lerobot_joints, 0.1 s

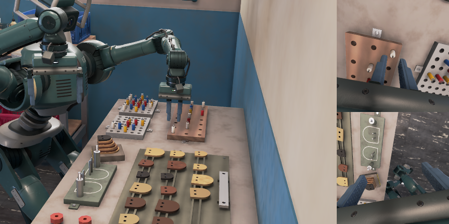R joints 151 60 -122 86 -63 114 -112, 397 -398 247, 0 0 -100, -71 -71 0, 110. L joints 112 19 -104 78 112 -89 -11, 510 72 77, -1 0 -100, -92 -38 1, 24. Torso joints 256. Base. Camera 1211 -1290 640, -44 83 -33, 88 48 4
{"right_j1.pos": 150.8, "right_j2.pos": 60.0, "right_j3.pos": -122.2, "right_j4.pos": 86.1, "right_j5.pos": -63.4, "right_j6.pos": 114.1, "right_j7.pos": -111.7, "right_grip.pos": 100, "left_j1.pos": 111.6, "left_j2.pos": 18.9, "left_j3.pos": -103.7, "left_j4.pos": 78.1, "left_j5.pos": 111.5, "left_j6.pos": -88.7, "left_j7.pos": -11.1, "left_grip.pos": 22, "t1.pos": 256.4, "forward.pos": 0.0, "left.pos": 0.0, "turn_left.pos": 0.0}

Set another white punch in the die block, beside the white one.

{"right_j1.pos": 150.8, "right_j2.pos": 60.0, "right_j3.pos": -122.2, "right_j4.pos": 86.1, "right_j5.pos": -63.4, "right_j6.pos": 114.2, "right_j7.pos": -111.7, "right_grip.pos": 100, "left_j1.pos": 110.9, "left_j2.pos": 18.9, "left_j3.pos": -105.9, "left_j4.pos": 79.1, "left_j5.pos": 111.4, "left_j6.pos": -85.9, "left_j7.pos": -10.9, "left_grip.pos": 22, "t1.pos": 256.3, "forward.pos": -0.2, "left.pos": 0.1, "turn_left.pos": 0.0}
